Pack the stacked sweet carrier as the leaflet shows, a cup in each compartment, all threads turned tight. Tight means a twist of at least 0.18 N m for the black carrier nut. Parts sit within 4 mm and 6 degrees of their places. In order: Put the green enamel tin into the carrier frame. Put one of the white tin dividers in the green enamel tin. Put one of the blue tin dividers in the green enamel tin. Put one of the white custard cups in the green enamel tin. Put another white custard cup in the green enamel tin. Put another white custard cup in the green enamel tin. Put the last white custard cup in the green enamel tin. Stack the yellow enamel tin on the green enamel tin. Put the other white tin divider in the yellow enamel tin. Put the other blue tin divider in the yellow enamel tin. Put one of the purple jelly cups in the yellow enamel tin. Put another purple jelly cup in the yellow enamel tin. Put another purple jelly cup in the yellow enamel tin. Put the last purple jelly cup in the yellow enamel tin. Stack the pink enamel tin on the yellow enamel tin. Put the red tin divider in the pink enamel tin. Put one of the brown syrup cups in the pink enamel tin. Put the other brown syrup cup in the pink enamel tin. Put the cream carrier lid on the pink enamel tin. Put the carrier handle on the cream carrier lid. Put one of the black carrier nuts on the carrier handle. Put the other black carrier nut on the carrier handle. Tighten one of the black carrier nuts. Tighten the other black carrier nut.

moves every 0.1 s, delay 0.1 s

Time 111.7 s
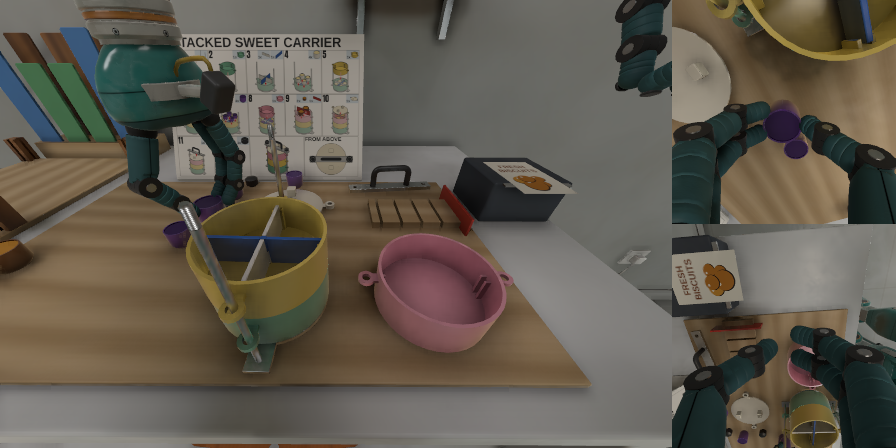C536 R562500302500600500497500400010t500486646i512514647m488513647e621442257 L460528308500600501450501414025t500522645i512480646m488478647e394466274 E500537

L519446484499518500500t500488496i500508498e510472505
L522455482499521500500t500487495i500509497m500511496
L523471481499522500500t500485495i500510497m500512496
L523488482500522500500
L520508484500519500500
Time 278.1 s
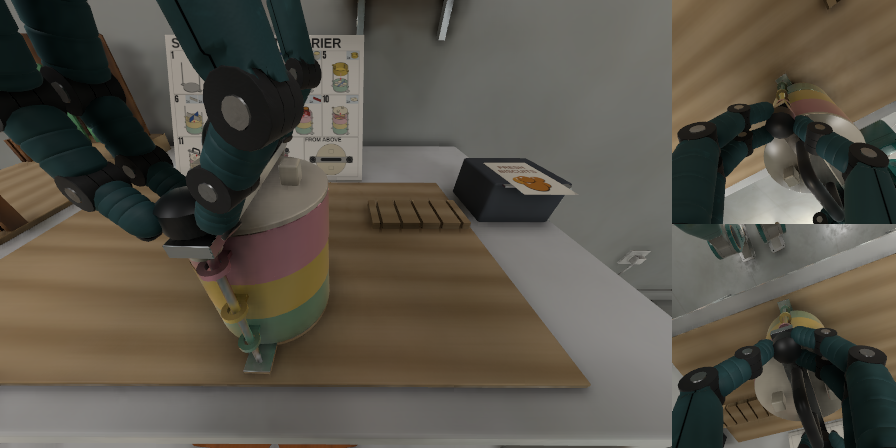C536 R483511272500600500405500532014t500484644i512514646m488516647e555446288 L483509307500600501578501438014t500515644i512483646m488485645e413457284 E500537

R501499500500512499500 L500499500500512499500
R501499500500512499500 L500499500499512500500
R501499500500512500500 L500499500499512500500
R500500500500498500500 L500500500500498500500
hold
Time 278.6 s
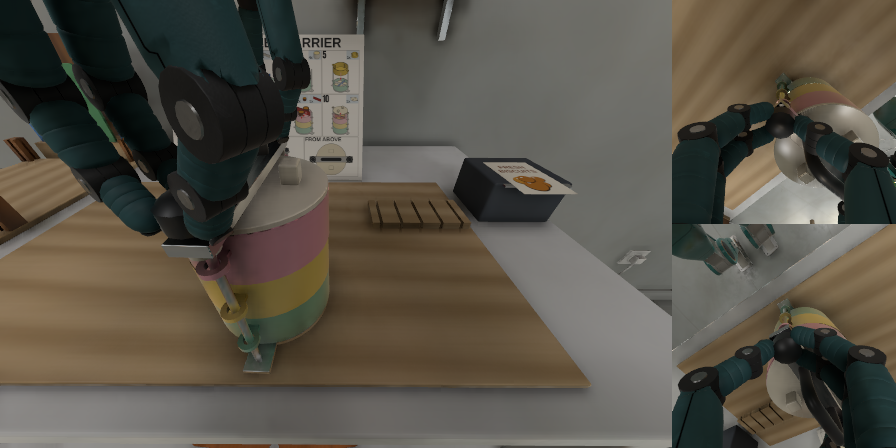C536 R483511272500600500413500550014t500484644i512514646m488516647e555444288 L483509307500600500564500423014t500515644i512484646m488485645e413457284 E500537

hold
hold
hold
L500500500500509500500
L500500500500518500500
Rt500521490i500486495 L500500500500521500500
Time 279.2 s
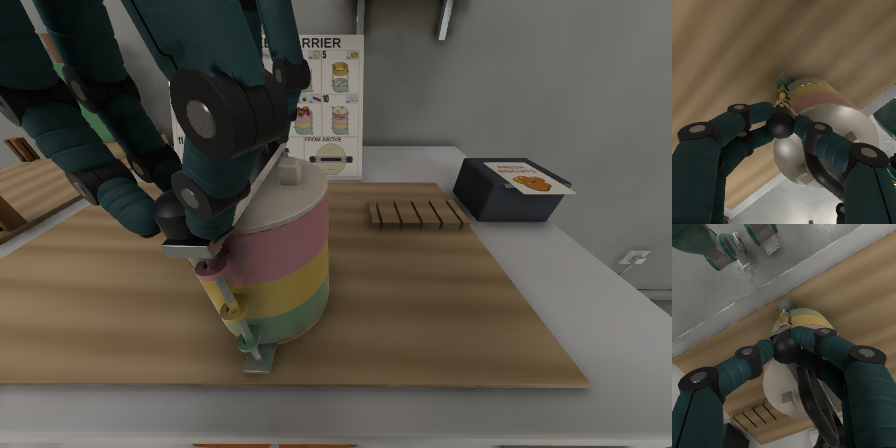C536 R483511272500600500411500545014t500484644i512514646m488516647e555445288 L483509307500600500562500421014t500515644i512484646m488485645e413457284 E500537

L500500500500520500500
L500500500500513499500
hold
hold
Lt500481491i500515494m500513495
